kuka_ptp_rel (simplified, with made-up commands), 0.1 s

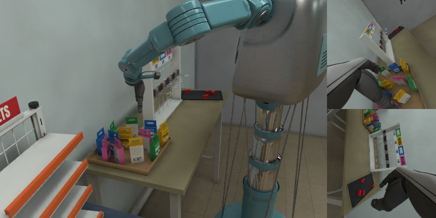R joints 6 100 -52 118 -49 -8 86, 358 -438 286, 44 -28 -85, 59 80 4, 24, tips 15 20 124, 15 74 126, 6 43 74. L joints 33 90 -61 100 122 -35 -60, 359 442 286, 0 0 -100, -71 70 0, 96, tips 15 12 123, 21 -106 124, 4 -106 125. Torso joints 508. Base. Camera -377 1130 703, 61 -68 -40, -76 -65 -4

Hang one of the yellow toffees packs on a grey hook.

R: PTP_REL {A1 0.01, A2 -0.07, A3 0.04, A4 -0.11, A5 0.00, A6 0.10, A7 0.00}
L: PTP_REL {A1 0.03, A2 -0.06, A3 0.04, A4 0.00, A5 -0.16, A6 -0.04, A7 0.16}
SET_base({forward 0.7, left 13.6, turn_left -2.16})
